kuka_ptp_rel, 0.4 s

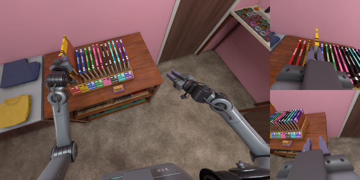R joints -16 55 3 131 -25 -28 61, 496 -274 256, 84 33 -43, 37 -93 0, 28. L joints 14 18 0 106 -2 -51 20, 670 363 297, 93 16 -34, 17 -98 1, 12. Torso joints 462. Base. Camera 215 -8 789, 36 -5 -93, -14 -99 0

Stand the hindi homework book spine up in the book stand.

R: PTP_REL {A1 -0.06, A2 0.03, A3 0.06, A4 0.04, A5 -0.01, A6 0.00, A7 0.04}
L: PTP_REL {A1 -0.48, A2 0.01, A3 -0.72, A4 -1.48, A5 1.20, A6 1.58, A7 -0.62}
L: GRIP(0.0)
